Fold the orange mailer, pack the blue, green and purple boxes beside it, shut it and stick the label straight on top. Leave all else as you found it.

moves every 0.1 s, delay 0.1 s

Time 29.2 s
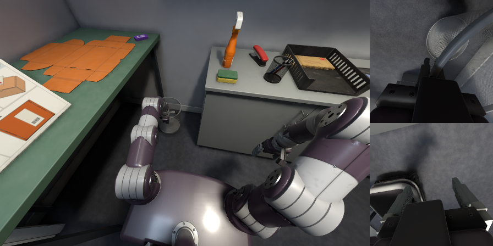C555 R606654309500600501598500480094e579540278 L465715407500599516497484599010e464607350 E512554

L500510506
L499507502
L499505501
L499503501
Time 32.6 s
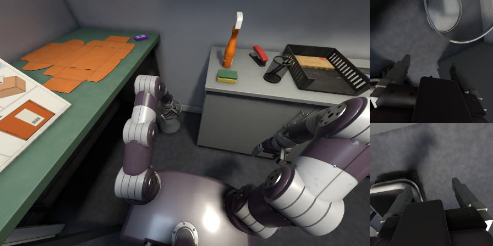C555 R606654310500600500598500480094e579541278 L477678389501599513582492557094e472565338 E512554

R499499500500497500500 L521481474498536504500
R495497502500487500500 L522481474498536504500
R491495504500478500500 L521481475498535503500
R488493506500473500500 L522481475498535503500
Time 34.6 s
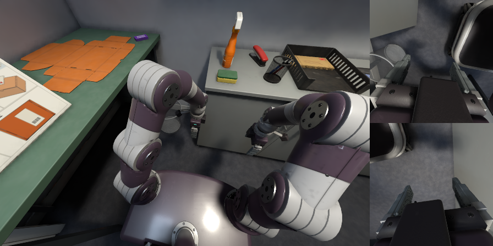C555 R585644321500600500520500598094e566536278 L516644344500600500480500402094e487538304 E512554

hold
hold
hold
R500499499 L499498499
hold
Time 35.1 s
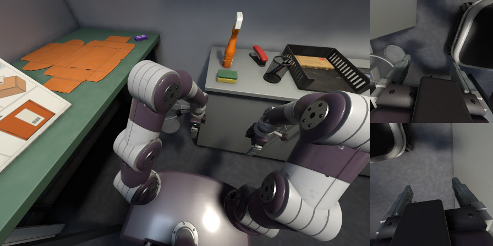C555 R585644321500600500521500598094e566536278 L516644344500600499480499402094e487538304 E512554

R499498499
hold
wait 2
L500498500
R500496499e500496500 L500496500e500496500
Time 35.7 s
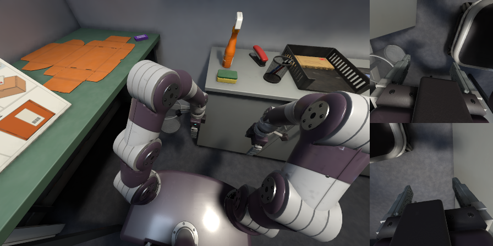C555 R585644321500600500521500598094e566536277 L516644344500600499480499402094e486538303 E512554

R500492499e500492500 L500492499e500492500
R500488500e500489500 L499489499e500488500
R499486500e500486500 L499486500e500486500
R499482500e500482500 L499482500e500483500
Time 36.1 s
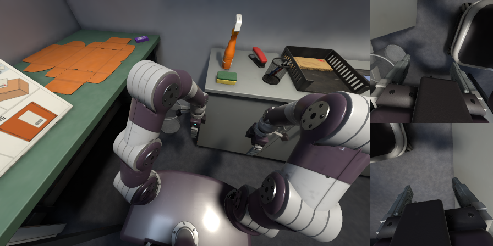C555 R585644321500600500521500598094e566535277 L516644344500600499480499402094e486537303 E512554

R500479499e500480500 L500479499e500480500
R500476499e499478499 L500476499e499478499
R500473500e499476497 L500473500e498477498
R499473500e498477497 L499473500e498477498
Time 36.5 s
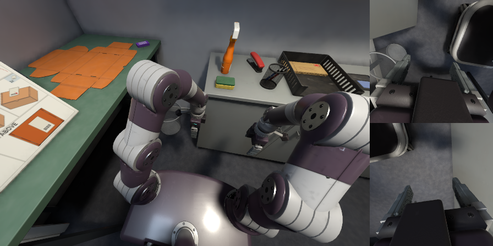C555 R585643321500600500521500598094e566534277 L516643344500600499480499402094e486537303 E512554

R499477499e499478499 L499477500e500478500
R499478499e500478500 L500478499e500478500
R500478500e500478501 L500479499e500479500
R500477500e500479500 L500478499e500479499
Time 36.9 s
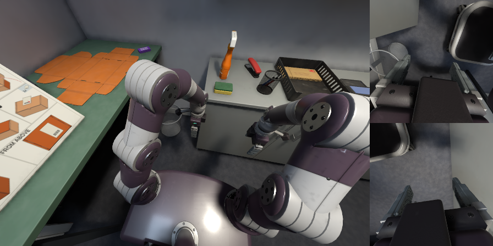C555 R585642321500600500521500598094e566534276 L516642344500600499480499402094e486536303 E512554

R500480499e500480500 L499479500e500480500
R499480499e500480500 L499480500e500480501
R499479499e500479500 L499479499e500479500
R499479500e500479500 L500479499e500479500
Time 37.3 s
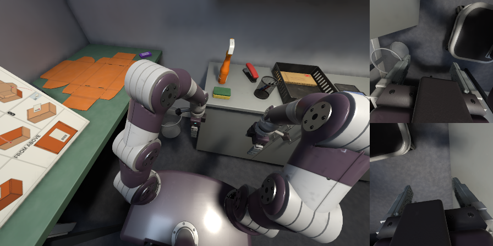C555 R585642321500600500521500598094e566534276 L516642344500600499480499402094e486536303 E512554

R500479499e500479501 L500479499e500479500
R500478499e500479500 L500478500e500479500
R500477500e500478499 L499477500e500478500
R499478500e500478500 L499478499e500478500
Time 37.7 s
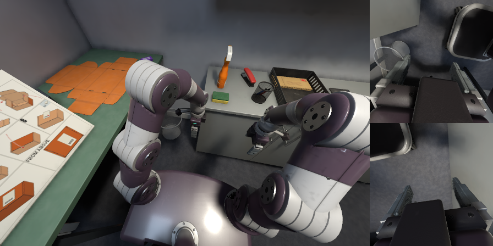C555 R585642321500600500521500598094e566534276 L516642344500600499480499402094e486536303 E512554

R499477499e500478500 L499478499e500478500
R499477499e500478500 L500477499e500478500
R500477499e500478500 L500477499e500478500
R500479499e500479501 L500479499e500479500
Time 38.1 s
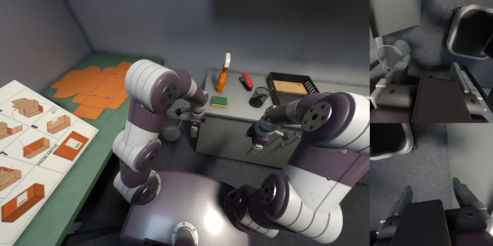C555 R585642321500600500521500598094e566534276 L516642344500600499480499402094e486536303 E512554

R500479500e500479500 L499479500e500479500
R499479500e500479500 L499479500e500479500
R499477499e499478499 L499477499e499478499
R499477499e499478499 L500477499e500478499
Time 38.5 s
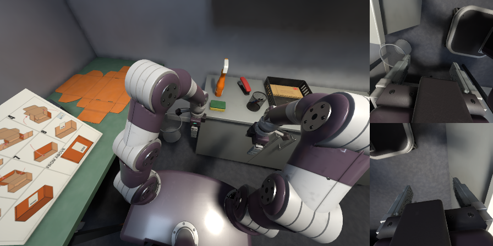C555 R585642321500600500521500598094e566534276 L516642344500600499480499402094e486536303 E512554

R499478499e500478500 L500478499e500479500
R499479500e500479501 L499480499e500480501
R500478500e500479500 L499478500e500479500
R500478499e500479500 L499478500e500478500
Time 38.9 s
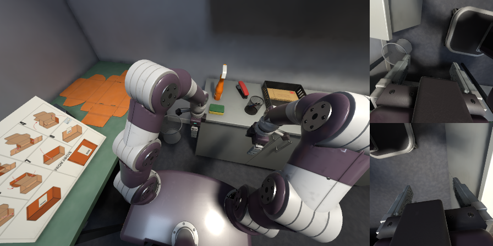C555 R585642321500600500521500598094e566535277 L516642344500600499480499402094e486537303 E512554

R499478499e500479500 L499478499e500479500
R499478499e500479500 L500478499e500479500
R499478499e500479500 L500478499e500479500
R500478499e500479500 L499479499e500479500
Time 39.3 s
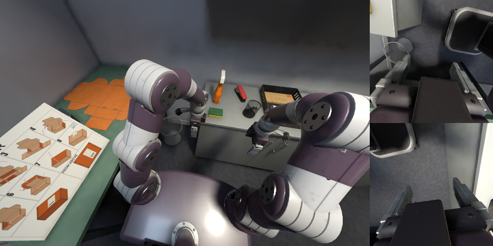C555 R585642321500600500521500598094e566535276 L516642344500600499480499402094e486537303 E512554

R500479500e500479500 L499479499e500479500
R500478500e500479500 L499478500e500479500
R499478499e500479500 L500478499e500479500
R499479499e500479500 L499479499e500479500
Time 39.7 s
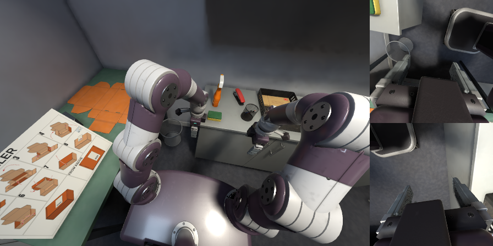C555 R585642321500600500521500598094e566534276 L516642344500600499480499402094e486536303 E512554

R499479499e500479500 L499479499e500479500
R499479499e500479500 L499479500e500479501
R499479499e500479501 L500479499e500479501
R500480499e501479502 L500480499e501479501
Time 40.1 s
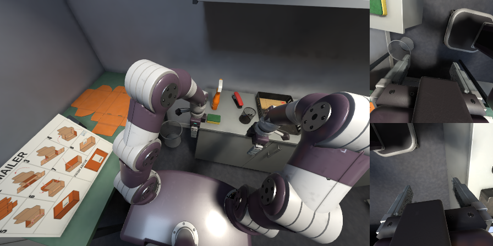C555 R585642321500600500521500598094e566534277 L516642344500600499480499402094e486536303 E512554

R500483499e501480503 L499483499e502480502
R499486499e501484502 L499487499e501484502
R499490500e500489501 L499490499e500490501
R499493500e499494499 L499493499e499495499
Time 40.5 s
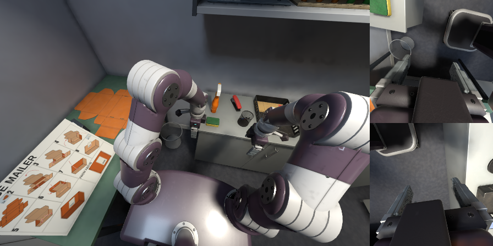C555 R585644321500600500521500598094e566536278 L516644344500600499480499402094e486538304 E512554

Re499497499 Le499497499
hold
hold
hold
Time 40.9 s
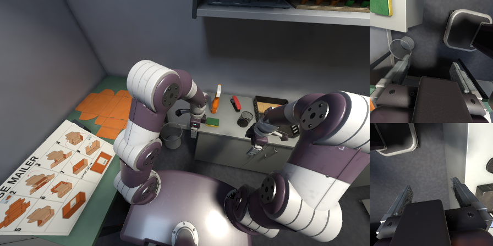C555 R585644321500600500521500598094e566536278 L516644344500600499480499402094e486538303 E512554

B502501504
B508503515
B515506530
B522509545
B528511557
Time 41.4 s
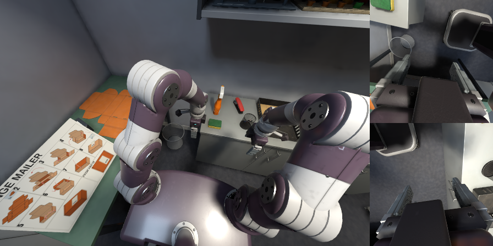C555 R585644322499600500521500598094e566536279 L516644344499600500480500402094e486538305 E512554

B534513567
B536515573
B538516576
B537516575
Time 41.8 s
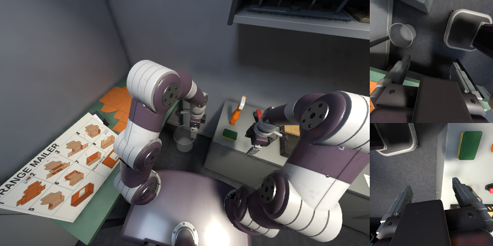C555 R585644321499600500521500598094e564536282 L516644344500600499480499402094e484538305 E512554

B534515569
B530513562
B525510551
B519507537
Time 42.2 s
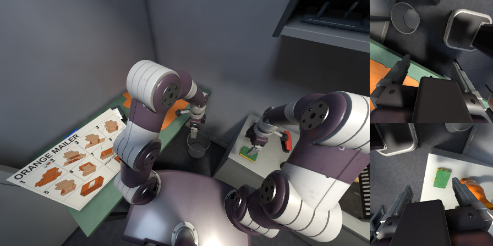C555 R585644321500600500521501598094e566536278 L516644343500600499480499402094e485538303 E512554

R500499497501499500500 B512504523
B506501511
B506499512
B513497524
